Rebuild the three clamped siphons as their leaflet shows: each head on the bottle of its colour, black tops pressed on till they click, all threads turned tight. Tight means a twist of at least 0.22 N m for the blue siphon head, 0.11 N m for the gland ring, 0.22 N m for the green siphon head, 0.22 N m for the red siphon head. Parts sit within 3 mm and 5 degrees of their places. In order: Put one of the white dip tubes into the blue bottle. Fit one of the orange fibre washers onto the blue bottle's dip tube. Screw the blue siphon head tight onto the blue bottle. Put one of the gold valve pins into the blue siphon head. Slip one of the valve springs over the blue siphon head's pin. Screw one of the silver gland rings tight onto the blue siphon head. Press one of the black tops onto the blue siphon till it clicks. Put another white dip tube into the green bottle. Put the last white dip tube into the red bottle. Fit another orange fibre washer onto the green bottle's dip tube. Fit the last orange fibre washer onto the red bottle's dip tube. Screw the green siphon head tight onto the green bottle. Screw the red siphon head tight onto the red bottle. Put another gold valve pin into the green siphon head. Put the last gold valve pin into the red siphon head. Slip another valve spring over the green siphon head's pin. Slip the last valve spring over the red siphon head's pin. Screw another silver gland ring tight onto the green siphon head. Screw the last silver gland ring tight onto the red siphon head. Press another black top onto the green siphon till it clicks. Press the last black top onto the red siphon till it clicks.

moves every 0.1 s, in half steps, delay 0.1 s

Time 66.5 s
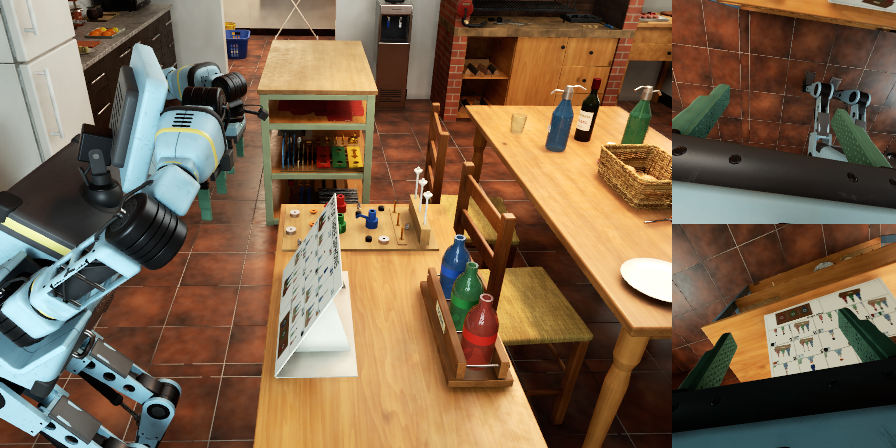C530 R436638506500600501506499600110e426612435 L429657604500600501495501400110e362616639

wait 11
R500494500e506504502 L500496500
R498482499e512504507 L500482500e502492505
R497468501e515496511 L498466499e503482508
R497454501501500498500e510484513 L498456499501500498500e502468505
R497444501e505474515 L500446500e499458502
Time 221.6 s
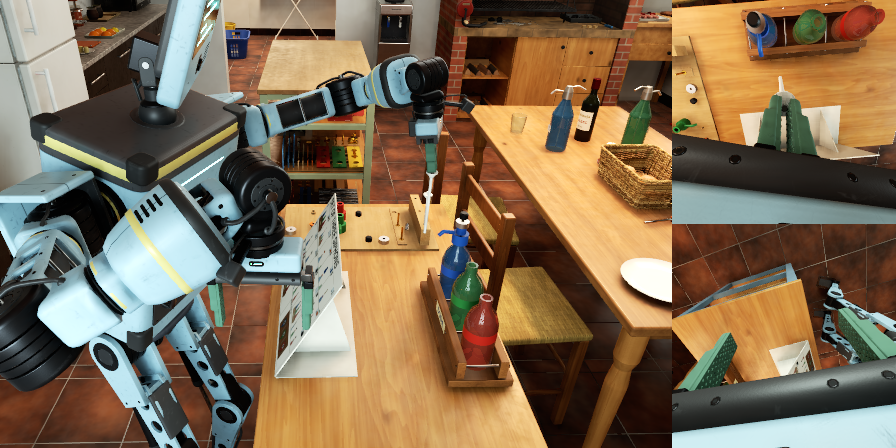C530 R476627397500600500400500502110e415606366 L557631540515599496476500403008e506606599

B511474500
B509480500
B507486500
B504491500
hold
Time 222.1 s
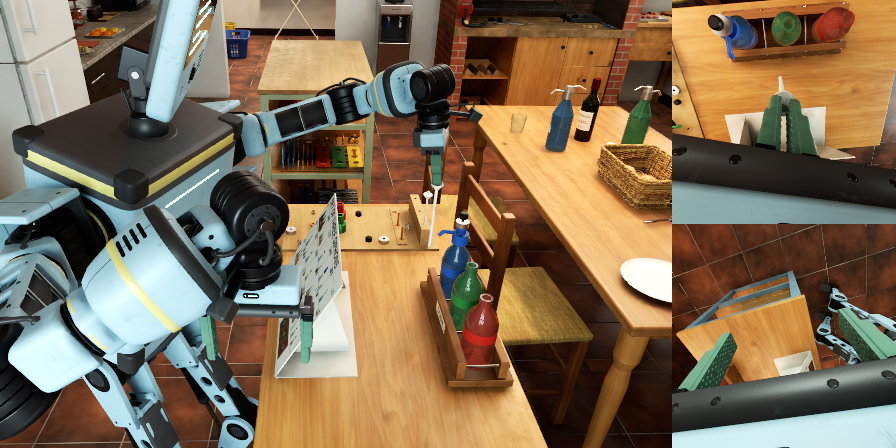C530 R477627382500600500400500502110e415606352 L557631526515599497476500403008e507606585

hold
hold
hold
hold
hold
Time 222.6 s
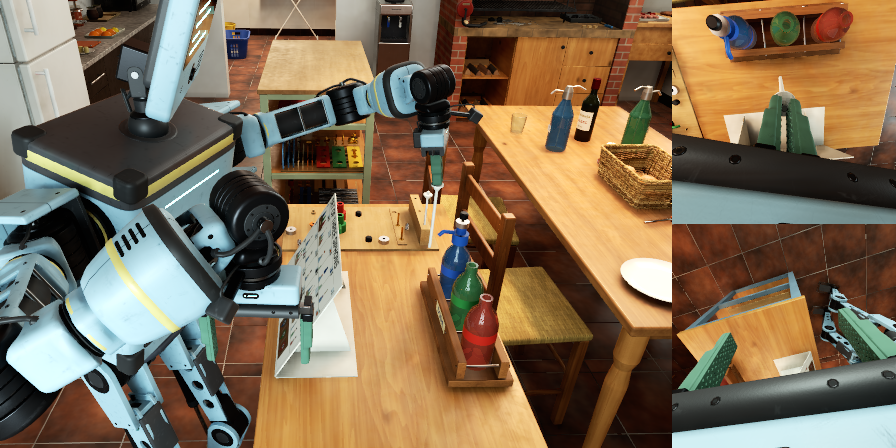C530 R477626382500600500400500502110e415606351 L557631526515599496476500403008e507606584

hold
hold
hold
hold
L518484497
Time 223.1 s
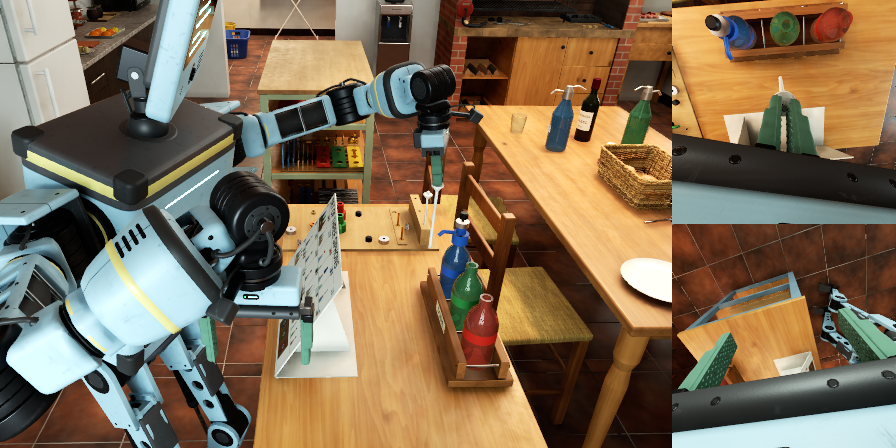C530 R477627382500600500400500502110e415606351 L557631525515599496476500403008e507606584

L541472493
L569482489
L587502487
L591524487500500498500
L581538488
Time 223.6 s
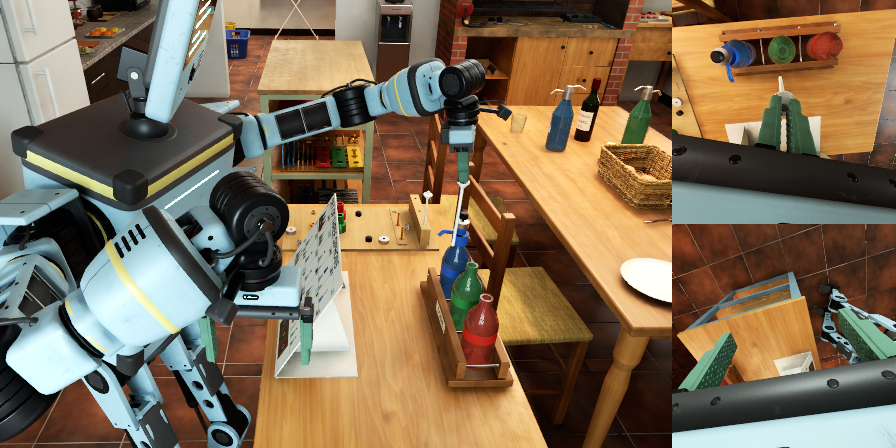C530 R477627382500600500400500502110e415606351 L573629523514599496476500403008e511603573

L555544492
L526538496
L508522501
L502508500
hold
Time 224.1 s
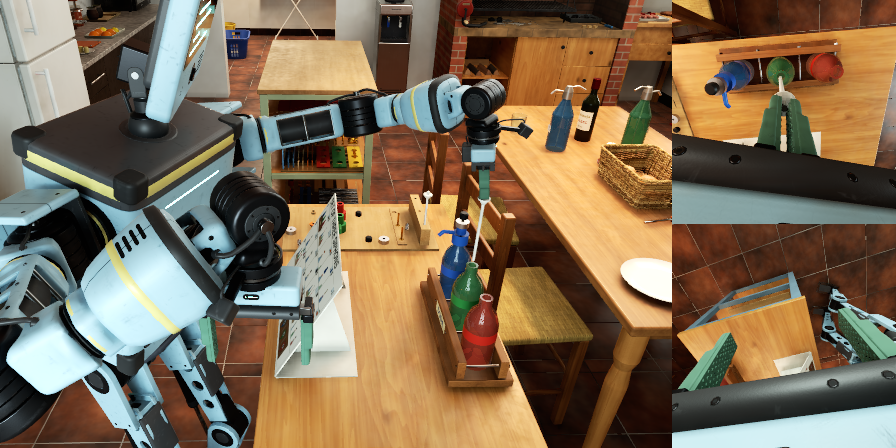C530 R477627382500600500400500502110e415606351 L583637522515599496476500403008e514606564

hold
L498512498
L496522498e499506510
L498530498e497508512
L500534500
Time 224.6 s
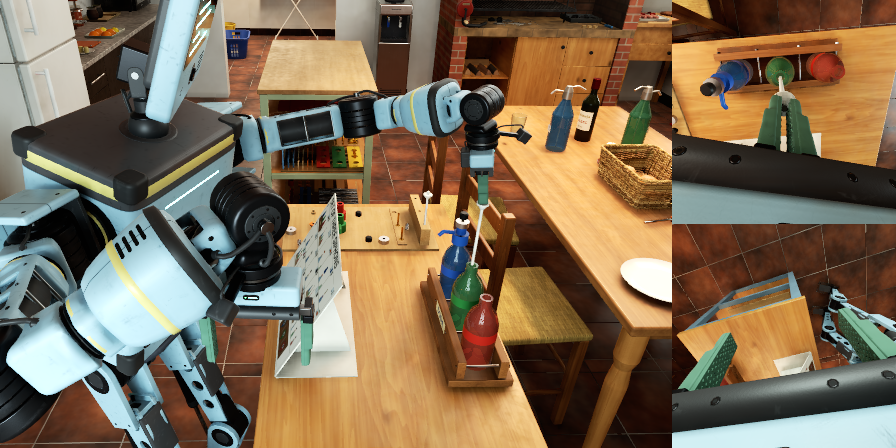C530 R477627382500600500400500502110e415606351 L583642522515599496476500403008e514608566

L500556500
L500580500498500500500
L500592498
L500594500
L500594498
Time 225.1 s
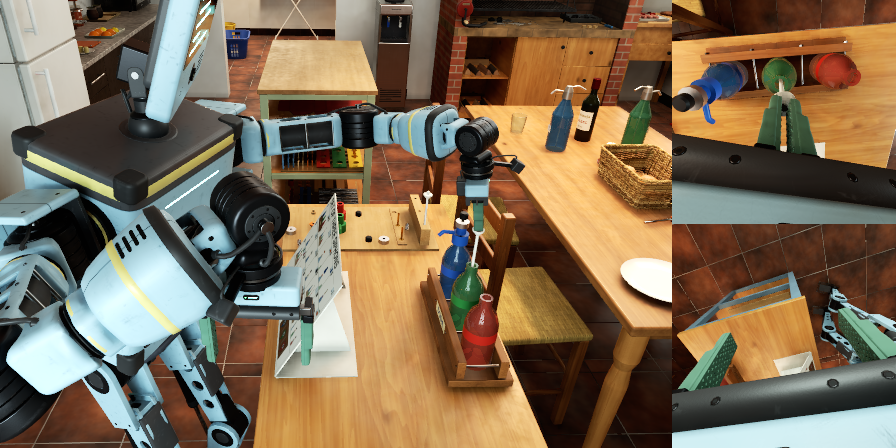C530 R477627382500600500400500502110e415606351 L583662521515599496476500403008e514618569

L500590500e500534504
L500570498
L500552500
L500536500
L500526500
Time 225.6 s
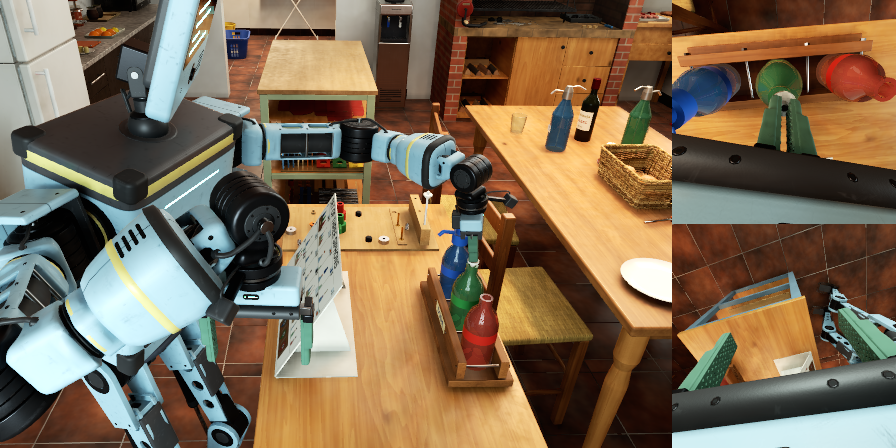C530 R477627382500600500400500502110e415606351 L583679522515599496476500403008e513624570

hold
L498510496
hold
hold
L500500500500500500500
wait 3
L500500500
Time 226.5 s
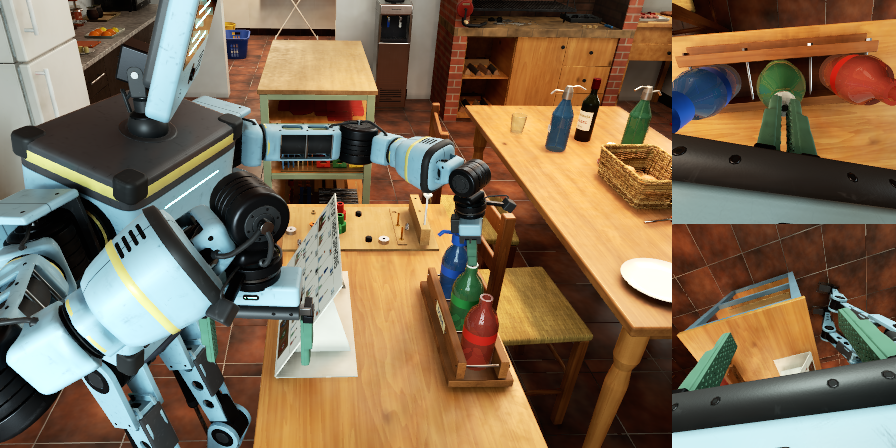C530 R477627382500600500400500502110e415606351 L583681522516599496476500403008e513626570

hold
hold
hold
L500500500500500500511
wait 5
L500472502500500502500
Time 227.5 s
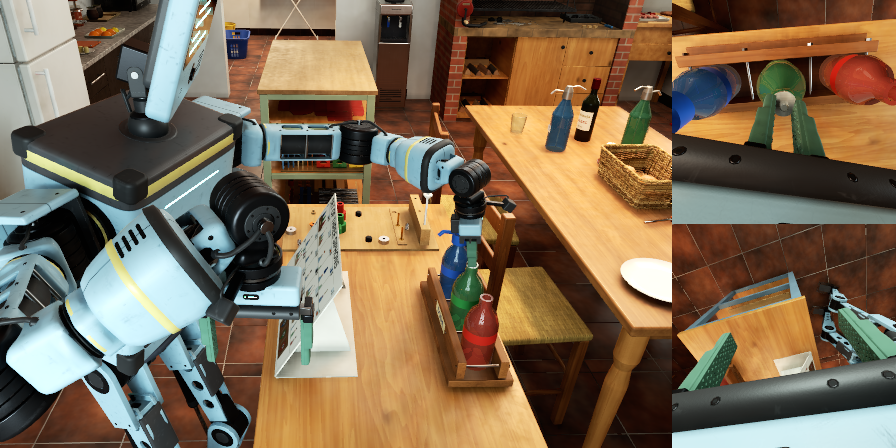C530 R477627382500600500400500502110e415606351 L583681522516599496476500403019e513626570

L498442506500498502515
L496422530500492500500
L493422560500484500500
L493430584500482500500
L490448596500482500500
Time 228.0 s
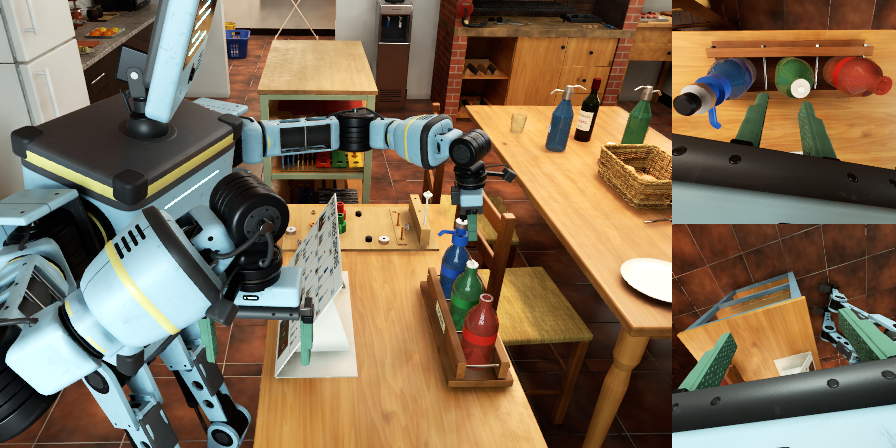C530 R477627382500600500400500502110e415606351 L581663534516599498485500401034e510619578

L490460602500482500500e471480562
L490468606500482502500
L491474608500482502500
L491480610500480500500
L489484611500480500500
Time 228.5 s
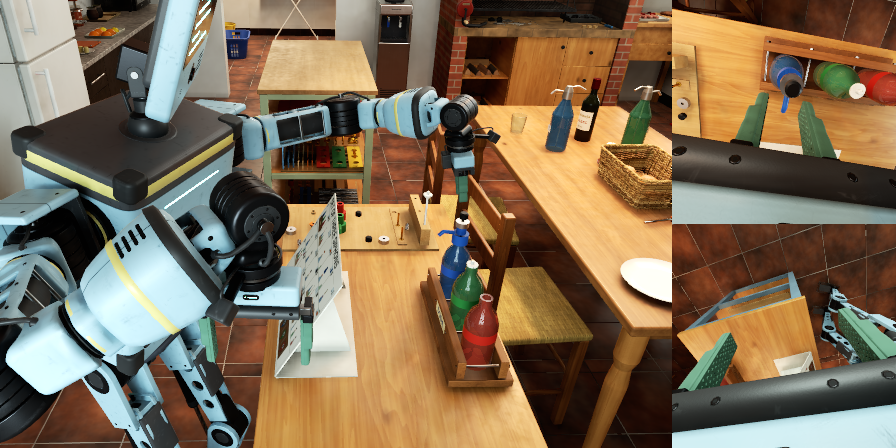C530 R477627382500600500400500502110e415606351 L579655559515599500501499400034e504616591

L489488613500482500500
L489492611500482500500
L489498609500482500500
L489500611502482500500e471494532
L491502614502482500500
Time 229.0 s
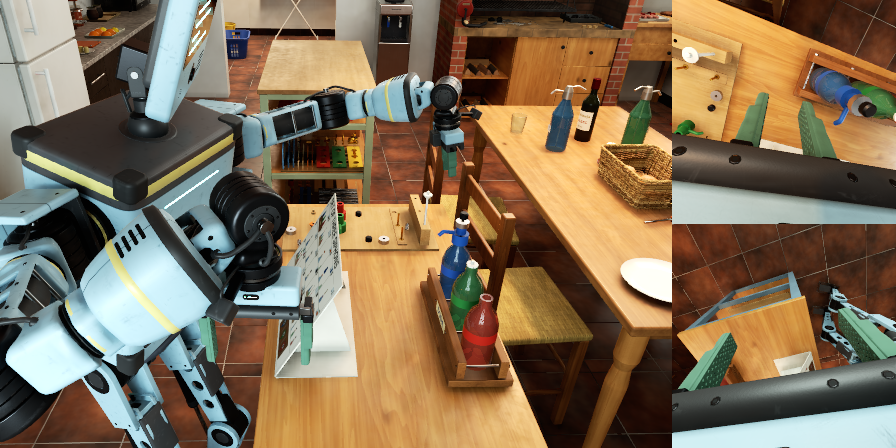C530 R477627382500600500400500502110e415606351 L575653590515599502518499402034e495616603

L491506612500480500500
L489510611500480500500
L489516608500482500500
L490520602500484500500
L494526578502488500500
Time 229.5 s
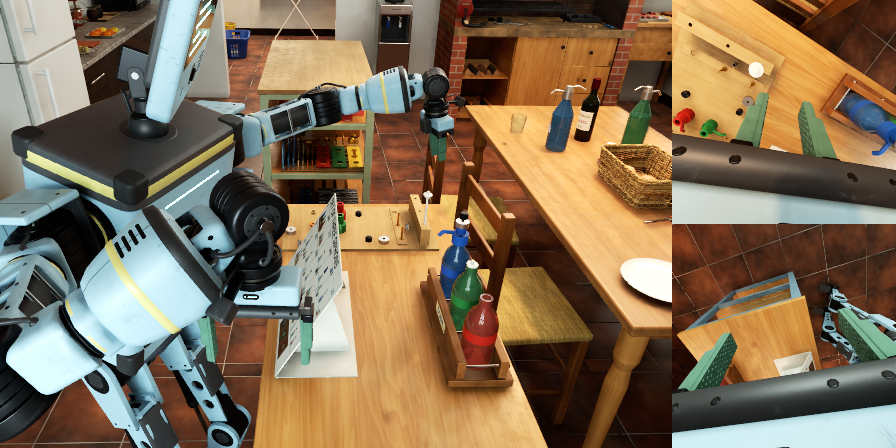C530 R477627382500600500400500502110e415606351 L572655620514599504535499406034e490616608

L496526548502494500500
L498516522
hold
hold
L500500498
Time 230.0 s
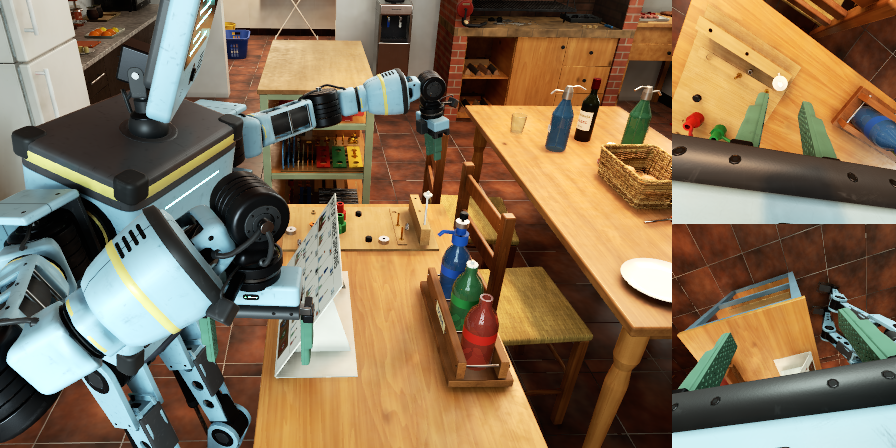C530 R477627382500600500400500502110e415606351 L571659629514599505539500408034e489617608

hold
R502508500 L502510500
R504526498502500502500e508522495 L502528500500500502500e506530500
R504546498502500504500e515542487 L500546498502500504500e508560503
R502558498e513554485 L500558500e506576506
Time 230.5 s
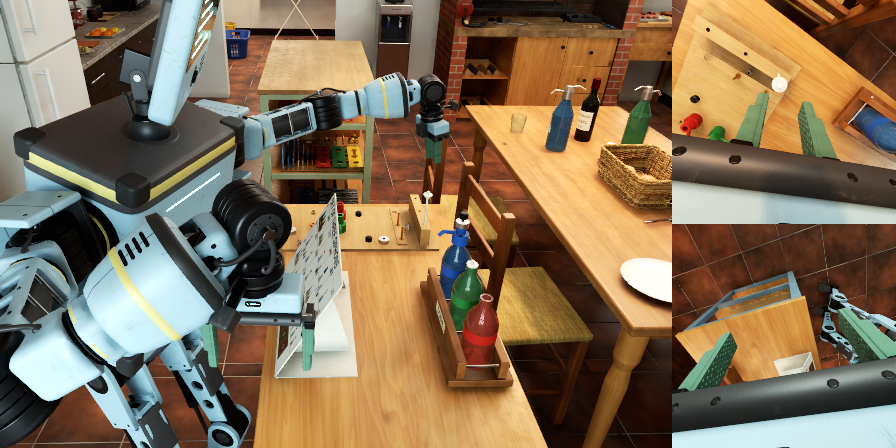C530 R477633382498600501400498502110e417611350 L571666629512599506539501408034e491624608

R500542500e505542486 L502546502e499564510
R498538500e503538488 L498542504e499560508
R496540502e505542490 L496540500e502560506
R498532502e505536492 L500532500498500498500e500552506
R498530500500500498500e502534494 L502530500e502550504
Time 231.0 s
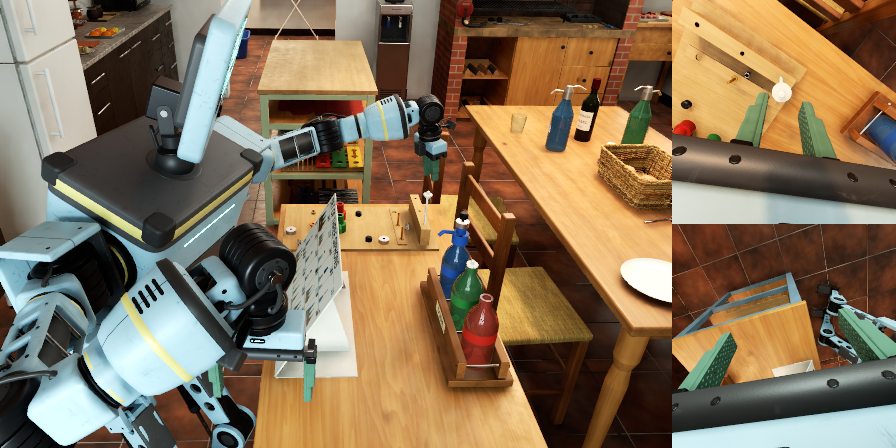C530 R477644382499600501400499502110e418621347 L571677629512599507539501408034e491638610

R498526500e504536494 L500526500498500498500e504554502
R498514502498500498500e506528496 L498514500e506548498
R498500502 L498500502e504526496
Le502510496
hold
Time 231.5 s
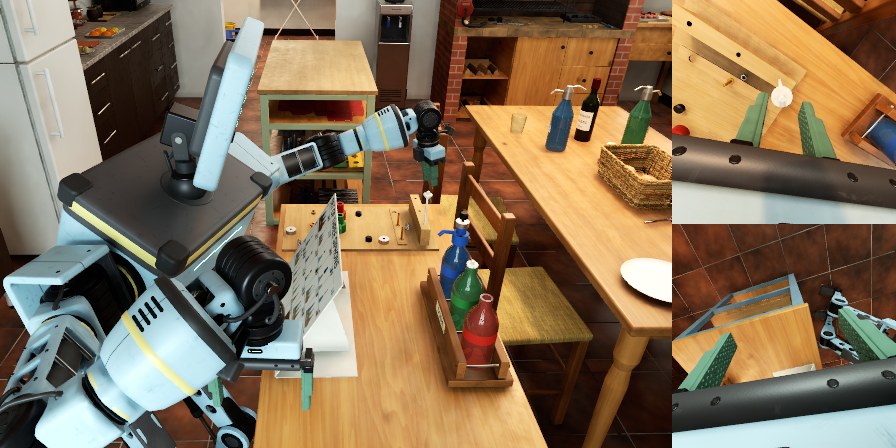C530 R477648382500600500400500502110e419628346 L571680629514599505539499408034e492650610

L500504498500500500500
hold
R500500500 L500508500500500500486
L496524500
L494536500502500500500
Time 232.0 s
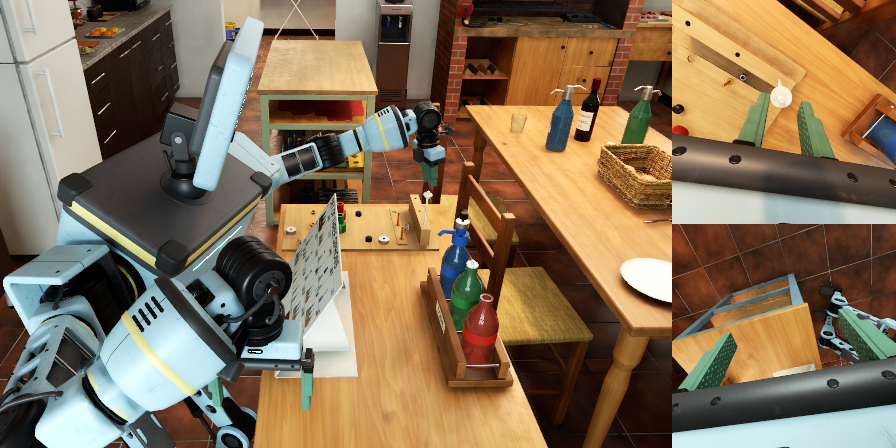C530 R477648382500600500400500502110e419628346 L571682629514599505539499408024e492650610

L496534500
L498526500
L500524500
L500518500
hold
